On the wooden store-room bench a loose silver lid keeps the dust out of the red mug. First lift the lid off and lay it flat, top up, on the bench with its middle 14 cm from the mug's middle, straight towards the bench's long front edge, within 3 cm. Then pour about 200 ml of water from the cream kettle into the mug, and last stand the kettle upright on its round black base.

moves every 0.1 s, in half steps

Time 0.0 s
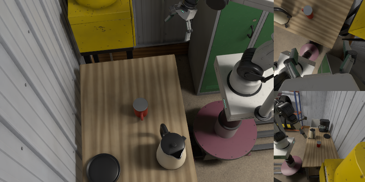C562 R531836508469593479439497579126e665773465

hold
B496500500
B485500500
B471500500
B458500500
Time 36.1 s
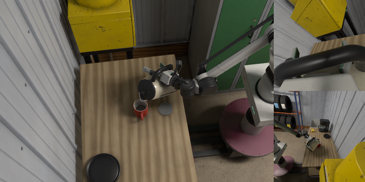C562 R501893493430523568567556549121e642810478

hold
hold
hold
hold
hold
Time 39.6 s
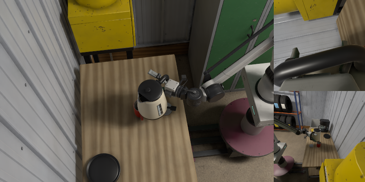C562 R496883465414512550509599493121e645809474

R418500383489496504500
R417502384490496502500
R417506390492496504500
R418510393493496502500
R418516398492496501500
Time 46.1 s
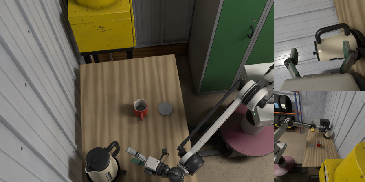C562 R471898372412510546508600495126e613850425

hold
hold
hold
hold
hold
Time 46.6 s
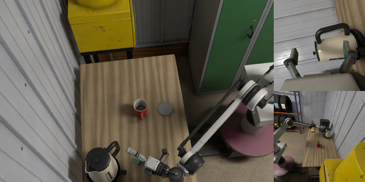C562 R471898372412510546508600495126e613850425

hold
hold
hold
hold
hold
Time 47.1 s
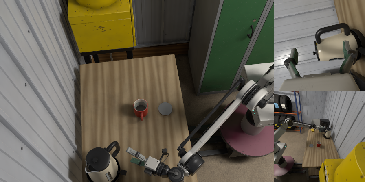C562 R471898372412510546508600495126e613850425

hold
hold
hold
hold
hold
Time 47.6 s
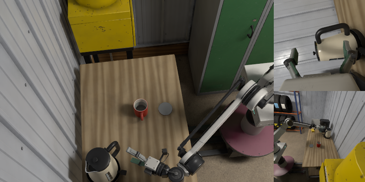C562 R471898372412510546508600495126e613850425

done
